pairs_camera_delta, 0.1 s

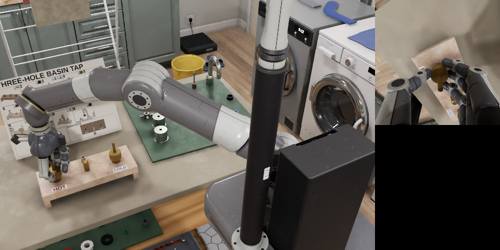R -445 154 1370, 2 79 61, 6 -61 79, 35, tips 0 -25 175, 30 18 176, 0 33 179, -30 18 176. Base. Camera 1054, -2 -79 -61

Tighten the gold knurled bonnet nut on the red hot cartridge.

position x=-2 y=+0 z=+1 rotation rx=+0.5 ry=+21.0 rz=+16.2 grip=-15 thumb thumb_x=+0 thumb_y=+11 thumb_z=-3 index index_x=+0 index_y=-1 index_z=+0 middle middle_x=+0 middle_y=-16 middle_z=-4 ring ring_x=+0 ring_y=-1 ring_z=+0 | base forward=+0 left=+0 turn_left=+0.0
